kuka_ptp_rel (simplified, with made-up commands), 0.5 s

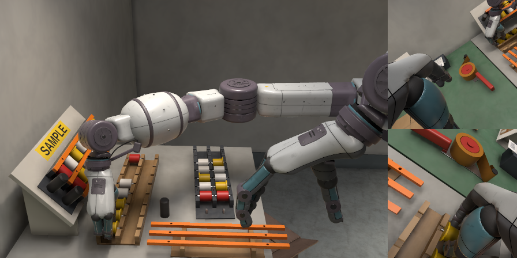R joints 122 5 -91 43 108 -76 -56, 914 80 37, 1 -25 -97, -3 97 -25, 15, tips 21 33 154, 23 82 155, 9 54 92. L joints 91 82 -15 130 88 -99 42, 520 398 335, 0 0 -100, -100 0 0, 119, tips 22 14 152, 30 -130 154, 6 -130 154. Torso joints 350. Base. Camera 654 929 726, 4 -91 -42, -100 -4 0

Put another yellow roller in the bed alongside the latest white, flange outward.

R: PTP_REL {A1 0.84, A2 0.19, A3 -0.02, A4 0.34, A5 0.42, A6 -0.53, A7 0.34}
R: GRIP(0.0)
R: SET_thumb({thumb_x 0.8, thumb_y 6.7, thumb_z -1.9})
R: SET_index({index_x 1.0, index_y -6.2, index_z -1.8})
R: SET_middle({middle_x 0.1, middle_y 0.1, middle_z -6.1})
L: PTP_REL {A1 0.05, A2 0.05, A3 0.06, A4 0.03, A5 0.08, A6 -0.02, A7 0.02}
